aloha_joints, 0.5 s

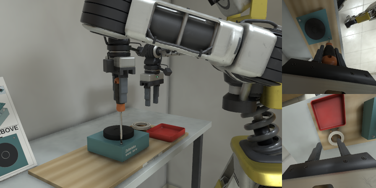R joints 105 80 -107 134 -90 87 -100, 308 -295 134, 0 0 -100, 46 89 0, 51. L joints 106 17 -93 102 106 -89 120, 375 8 214, -1 0 -100, -59 81 0, 33. Torso joints 412. Base. Camera 220 721 368, 13 -97 -19, -99 -13 0
[1.848, 0.304, -1.622, 1.785, 1.842, -1.549, 2.102, 0.30, 1.829, 1.401, -1.860, 2.332, -1.565, 1.515, -1.745, 0.46, 0.412, 0.000, 0.000, 0.000]

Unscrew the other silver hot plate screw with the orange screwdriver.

[1.823, 0.301, -1.579, 1.777, 1.826, -1.590, 1.786, 0.21, 1.829, 1.402, -1.861, 2.332, -1.566, 1.513, -1.745, 0.46, 0.413, 0.000, 0.000, 0.000]
